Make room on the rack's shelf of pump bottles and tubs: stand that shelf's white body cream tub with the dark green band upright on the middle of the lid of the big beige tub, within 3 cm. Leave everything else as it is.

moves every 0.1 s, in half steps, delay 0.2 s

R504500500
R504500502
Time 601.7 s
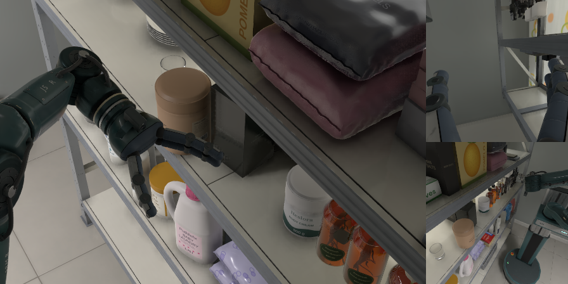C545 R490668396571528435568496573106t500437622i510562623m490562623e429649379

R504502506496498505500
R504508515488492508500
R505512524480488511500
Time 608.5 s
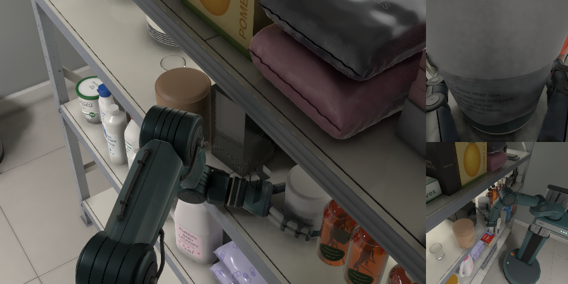C545 R546749449598514485485500401106t500437622i510562623m490562623e483688437

Rt500504500i500496500m500496500
Rt500512500i500488500m500488500
hold
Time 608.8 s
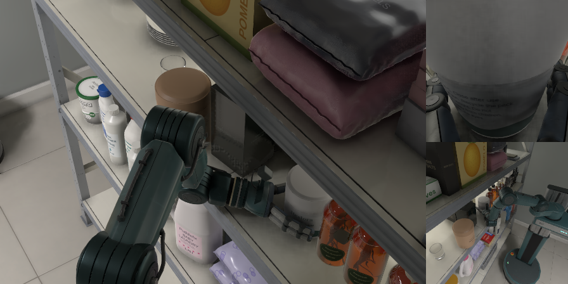C545 R546749449598514485485500401106t500437622i510562623m490562623e483688437

Rt500510499i500490499m500490499
Rt500507499i500490499m500490499
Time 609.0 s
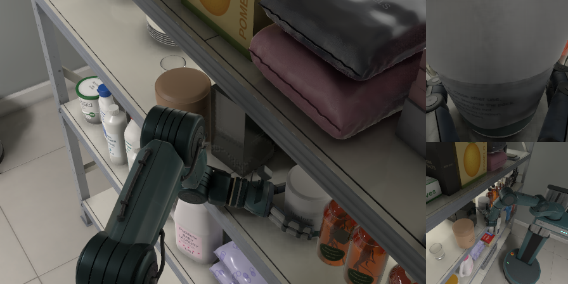C545 R546749449598514485485500401101t500442623i510557624m490557624e483688437

Rt500501502i500497501m500497501
Rt500514503i500489502m500489502
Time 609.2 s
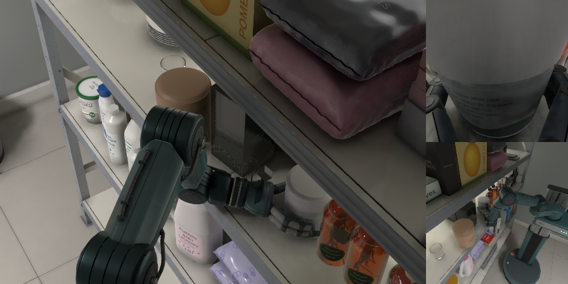C545 R546749449598514485485500401090t500447622i510551623m490551623e483688437

Rt500528502i500480502m500480502
Rt500531500i500477501m500477501
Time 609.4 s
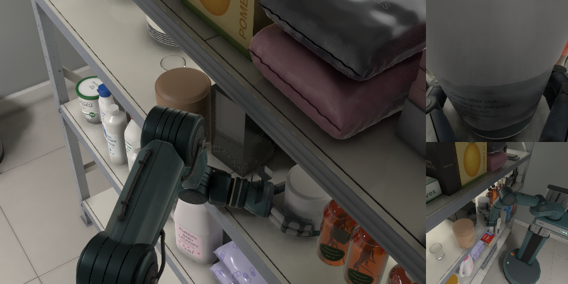C545 R546749449598514485485500401089t500446622i510550623m490550623e483688437

Rt500531499i500473499m500473499
Rt500531498
hold
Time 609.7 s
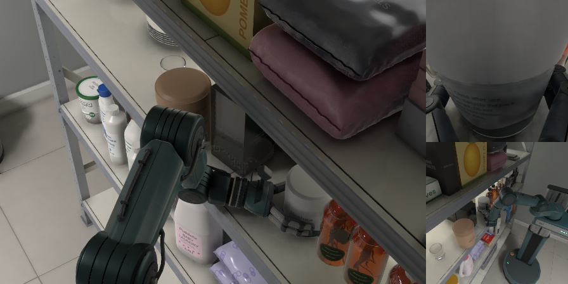C545 R546749450598514485485500401087t500449623i510550623m490550623e483688437

hold
hold
hold
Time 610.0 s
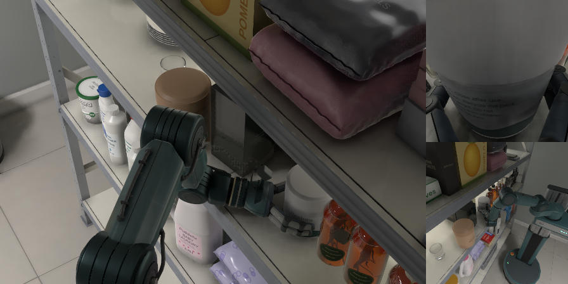C545 R546749449598514485485500401086t500449622i510550623m490550623e483688437

hold
R497498497
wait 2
R493482497
R484468497
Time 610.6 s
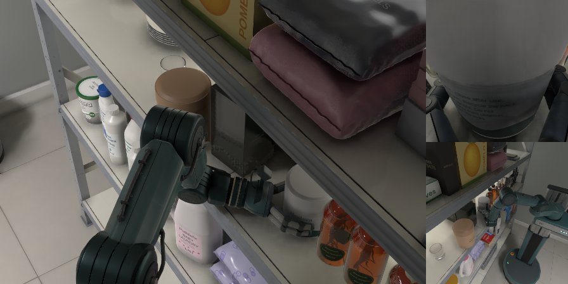C545 R545749449598514485485500401086t500449622i510550623m490550623e483688437

R468458499500496500500
R454454499500492500500
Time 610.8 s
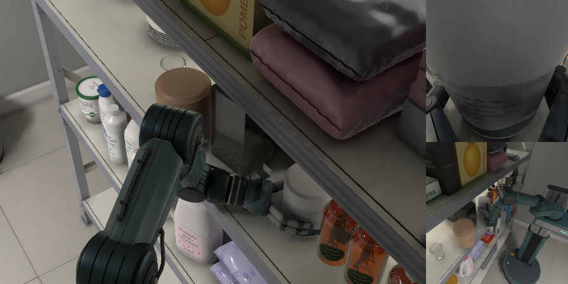C545 R545747450598514485485500401086t500449622i510550623m490550623e482686436

R442450498500490500500
R435450497501488498500
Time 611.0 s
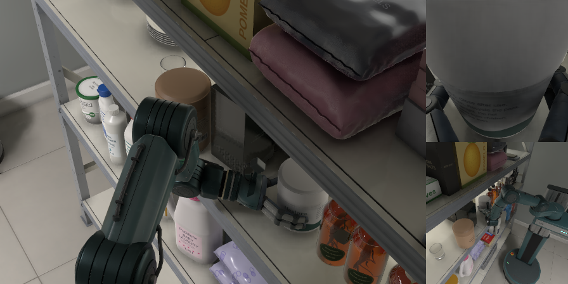C545 R541742450598514487487500401086t500449622i510550623m490549623e480682436

R439456499501490498500
R448462499500492500500
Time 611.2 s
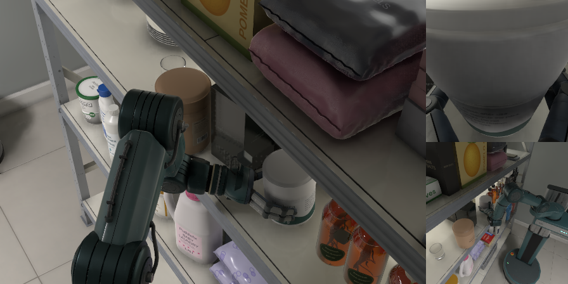C545 R534737450599514491491500400086t500449622i510549623m490549623e475677435

R462468496500494500500
R476480496500494500500
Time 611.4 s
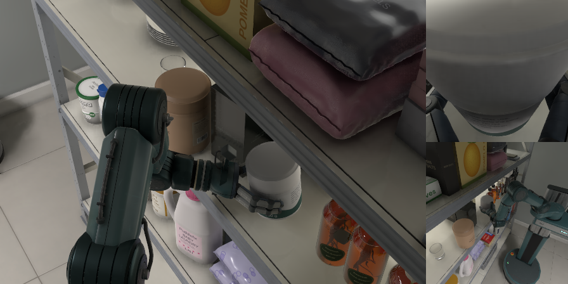C545 R527733451599514495495500400086t500449622i510549623m490549623e469672433

R488490497
hold
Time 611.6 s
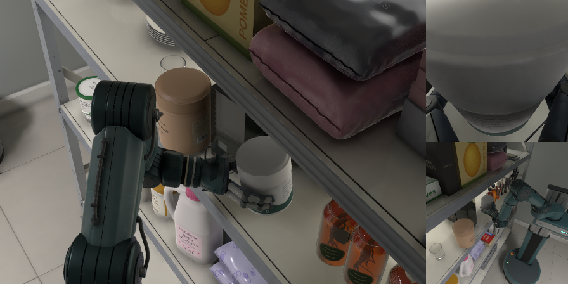C545 R524731451599514497497500400086t500449622i510549623m490549623e466669431

R497496497
hold
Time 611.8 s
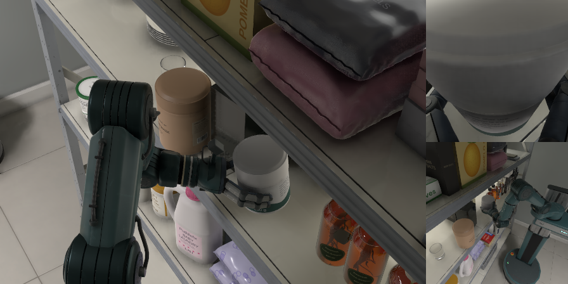C545 R523730451599514499499500400086t500449622i510549623m490549623e465668431

hold
hold
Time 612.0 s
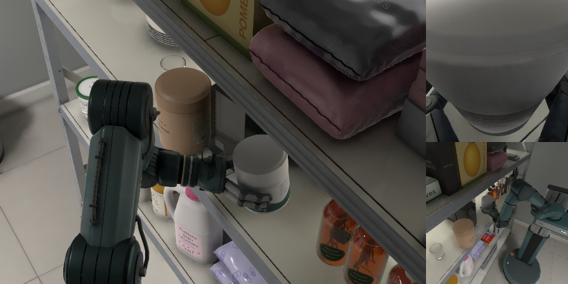C545 R523730451599514499499499400086t500449622i510549623m490549623e465668431

R488484501502498501500
R474470508501494503500
R459458514500490504500
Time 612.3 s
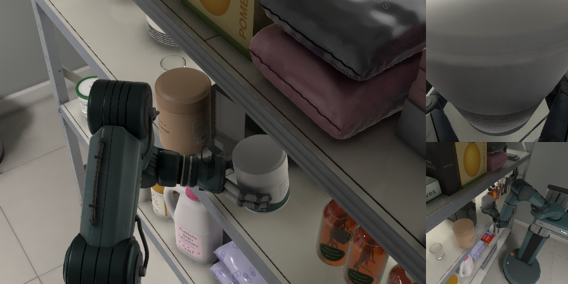C545 R523730451599514499499500400086t500449622i510549623m490549623e464668431

R448448518500488504500
R438438521500486504500
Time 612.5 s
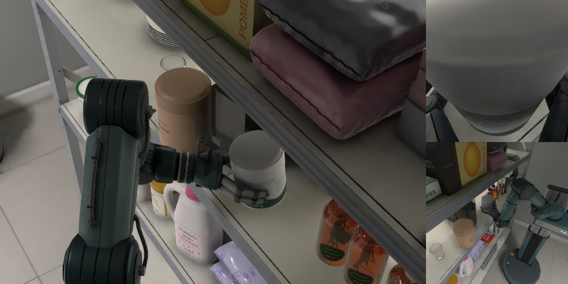C545 R520727452599515501501500400086t500449622i510549623m490549623e462665429

R434432525499484506500
R430432528498482505500
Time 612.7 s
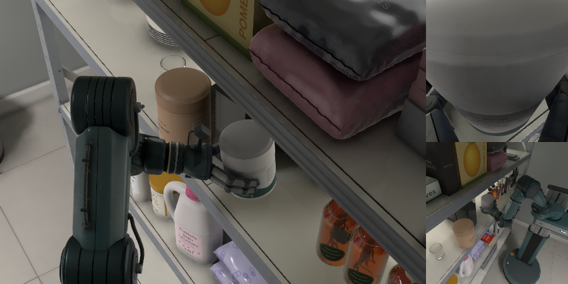C545 R515722455598517505506500400086t500449622i510549623m490549623e458661425

R431434532500482504500
R431444541500478504500
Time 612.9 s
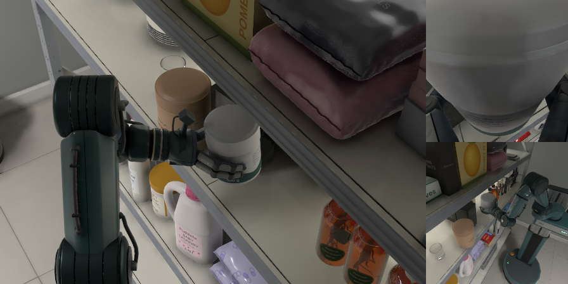C545 R507715458597519511512500401086t500449622i510549623m490549623e454656419

R432456553500474504500
R436472564499472502500
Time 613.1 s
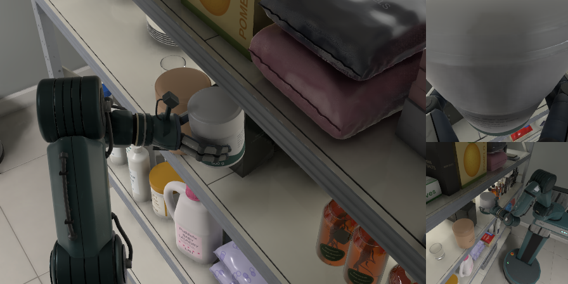C545 R500708462596521518519500402086t500449622i510549623m490549623e450653414

R441484572500470500500
R454494578500472500500
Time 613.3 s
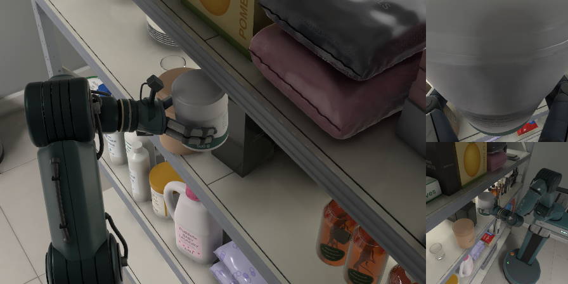C545 R492703468593523527528500404086t500449622i510549623m490549623e448651411

R467498577502474501500
R482500575502480501500
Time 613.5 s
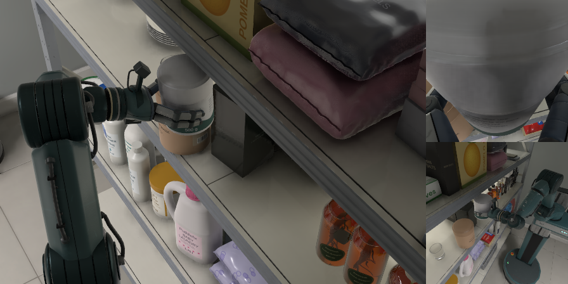C545 R486702477590524537538499408086t500449622i510549623m490549623e445652412

R495498570500484500500
R505498566501488498500
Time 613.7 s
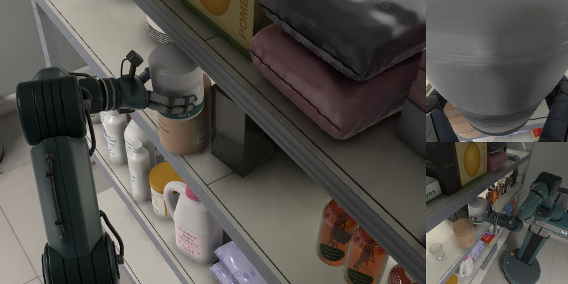C545 R482702486586524546547500412086t500449622i510549623m490549623e444654415

R513500559503492499500
R513500545502494501500
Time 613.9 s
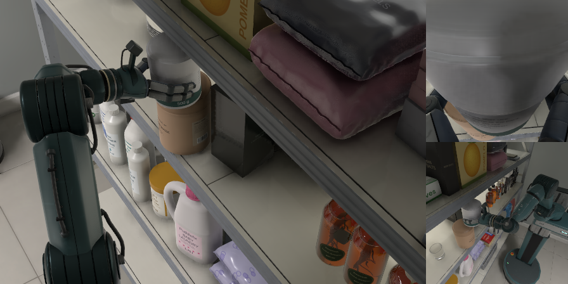C545 R481702495583524550552499415086t500449622i510549623m490549623e444656419

R509498528
R506498511
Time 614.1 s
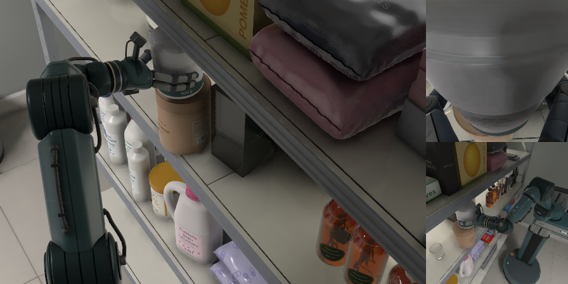C545 R482702502582523553555500416086t500449622i510549623m490549623e445659423

R503496499
hold
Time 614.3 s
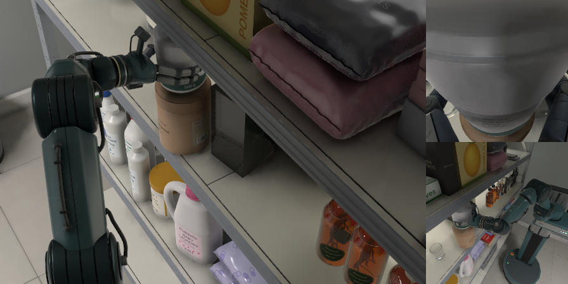C545 R483703506581524554556500417086t500449622i510549623m490549623e446661425

hold
hold
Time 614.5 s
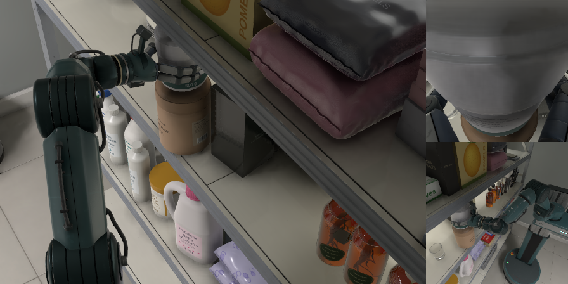C545 R483703507581523554556500417086t500449622i510549623m490549623e446662425

hold
R500502496
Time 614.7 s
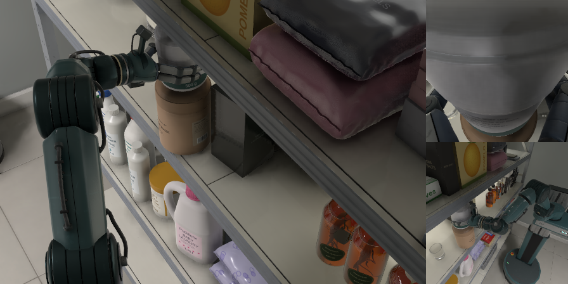C545 R483702506581523554556500417086t500449622i510549623m490549623e446661425

R500508496
R500510496
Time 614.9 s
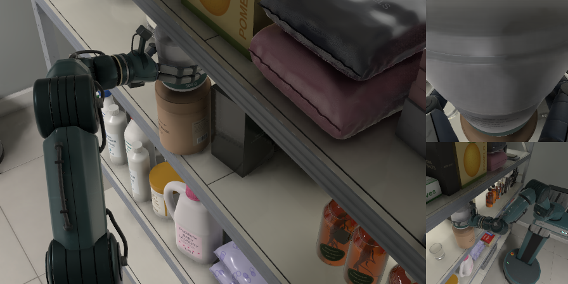C545 R483703507581523554556500417086t500449622i510549623m490549623e446662425

R500508496
hold
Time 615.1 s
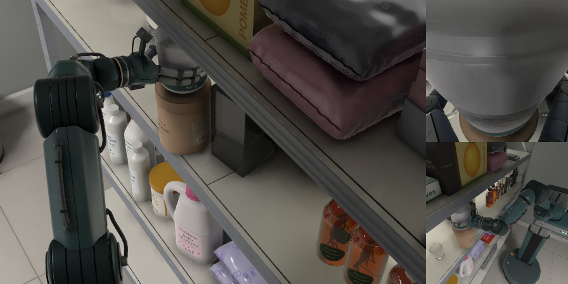C545 R483704507581523554556500417086t500449622i510549623m490549623e446662426

R498498495
hold
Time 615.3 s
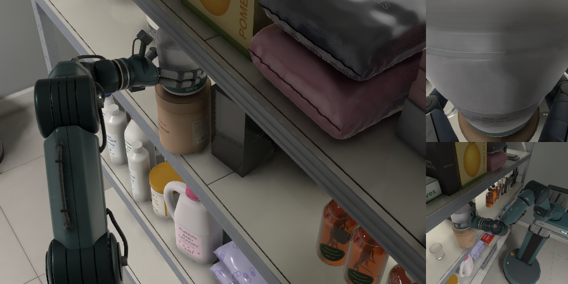C545 R483705507581523554556500417086t500449622i510549623m490549623e446663426

hold
R499500497t500524501i500480501m500480501
Rt500508501i500493501m500493501
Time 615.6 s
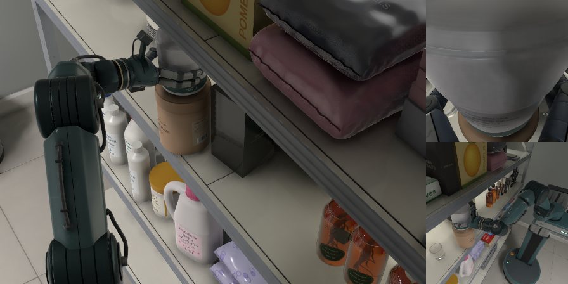C545 R483705506581523554556500417086t500449622i510549623m490549623e446663426

Rt500499500i500501500m500501500
Rt500498500i500502500m500502500
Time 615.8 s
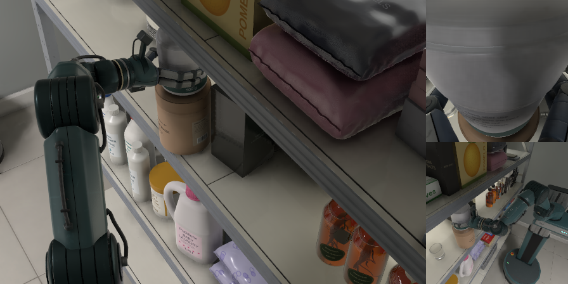C545 R483705507581523554556500417087t500449622i510550623m490550623e446663426

Rt500497500i500503500m500503500
Rt500497500i500504500m500504500
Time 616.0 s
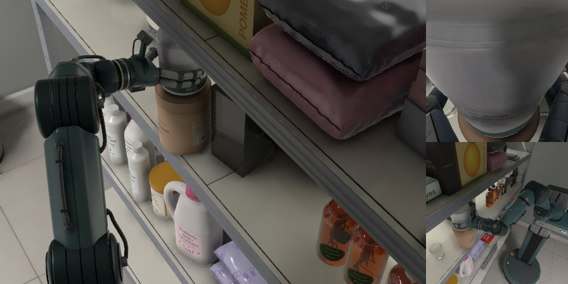C545 R483705507581523554556500417090t500447622i510551623m490551623e446663426

Rt500493500i500509500m500509500
Rt500493500m500507500
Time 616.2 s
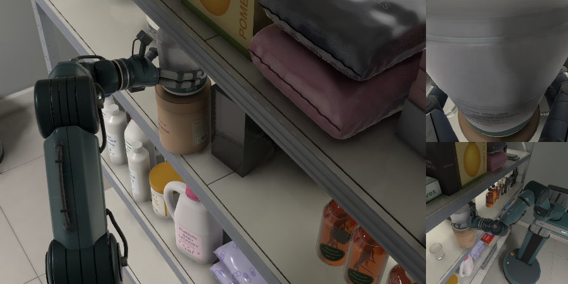C545 R483705507581523554556500417093t500445622i510553623m490553623e446663426

Rt500496500
Ri500501500
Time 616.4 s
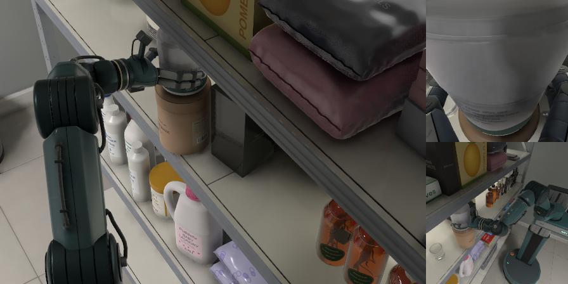C545 R483705507581523554556500417104t500441622i510558623m490559623e446663426

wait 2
R498498495t500498500i500502500m500502500
R487498485
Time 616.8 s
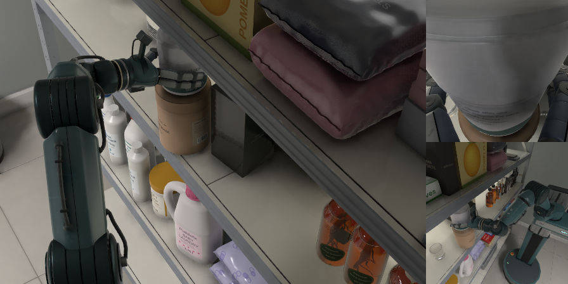C545 R483705507581523554556500417106t500438622i510561623m490561623e446663426

R471498476
R456498465
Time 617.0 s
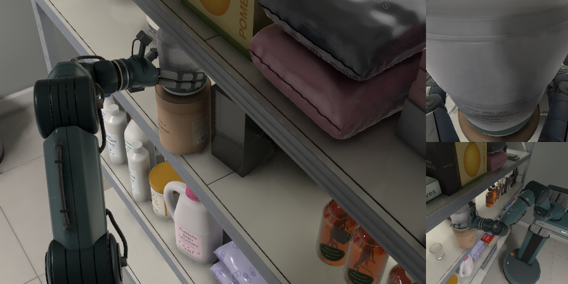C545 R483705506581523554556500417106t500438622i510562623m490561623e446663426

R443498457
R433498450
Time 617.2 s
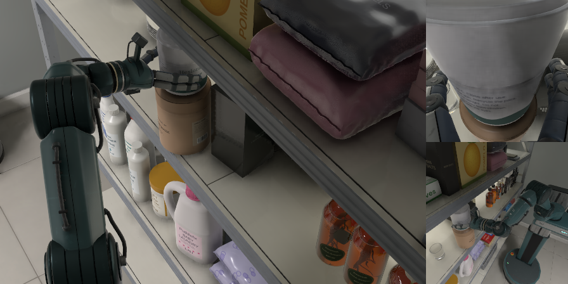C545 R480706504581523554556500417106t500436622i510563623m490563623e444662425

R432498447
R438498452
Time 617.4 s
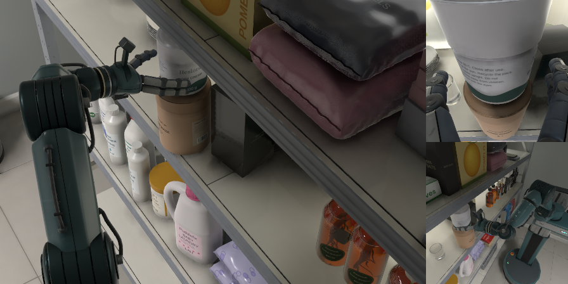C545 R474705500580523555556500417106t500436622i510563623m490563623e441660423

R449498462500500500500
R463500470
